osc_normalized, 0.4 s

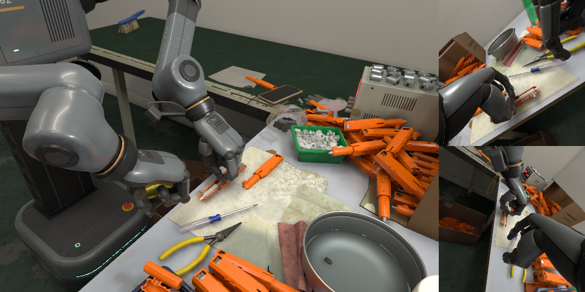R 675 -144 817, 0 3 -100, 40 92 3, 17, tips 17 23 123, 26 69 125, 6 44 75, -13 40 67. L 689 8 775, 4 0 -100, -100 0 -4, 0, tips 17 -40 107, 24 -51 109, 6 -44 66, -13 -42 58. Camera 956 -388 1192, -46 67 -57, 82 58 2

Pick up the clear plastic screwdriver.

[0.000, 0.000, 0.000, 0.000, 0.000, 0.000, 0.65, 0.000, 0.000, 0.000, 0.000, 0.000, 0.000, 0.000, 0.000, 0.000, 0.000, 0.000, 0.000, 0.020, 0.133, 0.128, 0.007, 0.049, -0.052, 0.99, -0.006, 0.003, -0.002, 0.000, 0.000, 0.000, 0.000, 0.000, 0.007, 0.001, 0.000, 0.006]
